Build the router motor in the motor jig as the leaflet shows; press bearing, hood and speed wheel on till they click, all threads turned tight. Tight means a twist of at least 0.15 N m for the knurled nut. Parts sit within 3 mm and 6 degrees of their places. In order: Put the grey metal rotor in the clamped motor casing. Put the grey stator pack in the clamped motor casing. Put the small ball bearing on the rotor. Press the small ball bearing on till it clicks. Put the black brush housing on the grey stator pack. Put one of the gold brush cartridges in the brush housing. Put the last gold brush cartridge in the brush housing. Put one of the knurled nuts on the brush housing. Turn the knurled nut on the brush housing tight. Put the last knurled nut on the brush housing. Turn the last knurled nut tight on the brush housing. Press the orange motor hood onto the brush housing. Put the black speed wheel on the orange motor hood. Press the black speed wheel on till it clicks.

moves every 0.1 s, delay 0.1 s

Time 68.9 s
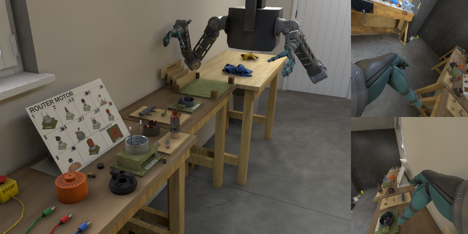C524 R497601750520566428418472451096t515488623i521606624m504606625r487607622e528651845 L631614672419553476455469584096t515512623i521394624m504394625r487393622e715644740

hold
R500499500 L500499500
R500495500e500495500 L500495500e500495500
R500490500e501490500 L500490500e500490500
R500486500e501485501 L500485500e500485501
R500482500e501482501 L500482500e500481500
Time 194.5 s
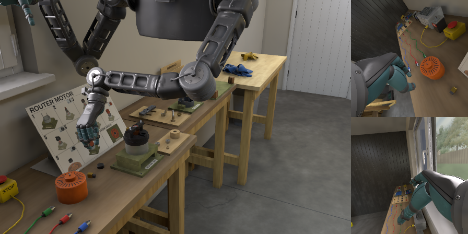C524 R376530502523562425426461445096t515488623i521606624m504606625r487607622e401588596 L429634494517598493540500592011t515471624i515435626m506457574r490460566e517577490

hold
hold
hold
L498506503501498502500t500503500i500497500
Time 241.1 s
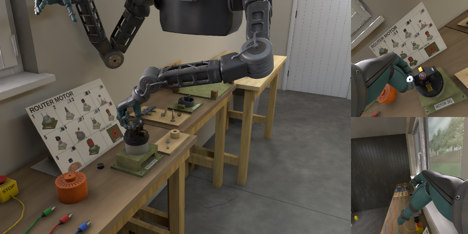C524 R397532542523562425426461445096t515488623i521606624m504606625r487607622e422590636 L456633528500600500588500452013t514468624i523440626m506440625r490458556e563562504

L501500500500545500500
L501501500500550500500
L500501500500555500500
L500501500500558500500t502487496i499509497m500506498r500499500
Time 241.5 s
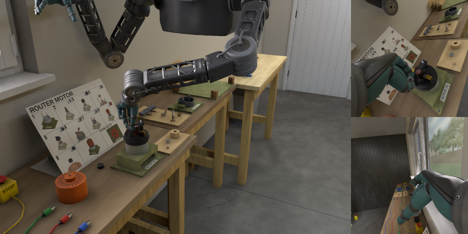C524 R397532542523562425426461445096t515488623i521606624m504606625r487607622e422590636 L456633528500600500540500408013t514468624i523440626m506440625r489457556e548562508

L500501500499558500500t502485496e442485528
L500501500499558499500t502485495i498510496
L500501500499558499500m500506497
L500501500499549500500
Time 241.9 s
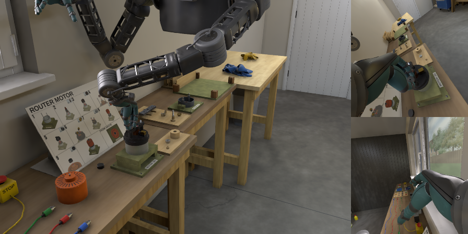C524 R397532542523562425426461445096t515488623i521606624m504606625r487607622e422590636 L456633528500600501458500409013t515469624i524441626m506440625r489457556e525556519

L500500500499537500500
L500500500499522500500
hold
L500500500499502500500
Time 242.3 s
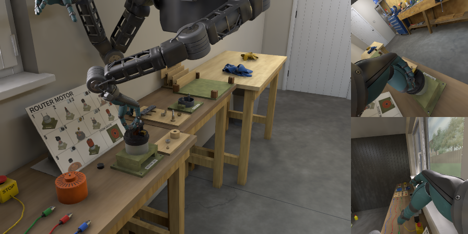C524 R397532543523562425426461445096t515488623i521606624m504606625r487607622e422590636 L456633528500600501417500445013t515469624i523441625m506441624r489457556e514554528

hold
Lt501486496i499508497m500505498
L500500500500498500500t500494498i499504499m500502499
L500500500500496500500t500501500i500499500m500499500
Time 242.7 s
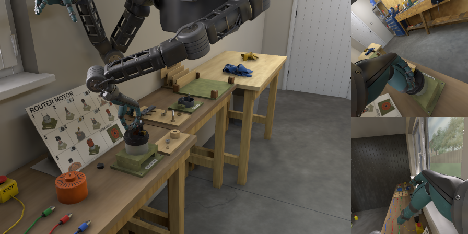C524 R397532543523562425426461445096t515488623i521606624m504606625r487607622e422590636 L456632528500600500416500446013t515469624i524441625m506441624r489457556e514553528

L500500500500491500500t500503500i500497500m500498500
L500499500500485500500t500504500i500496500m500496500
L500499500500470500500
L500500500500454500500i500496500m500496500r500501501
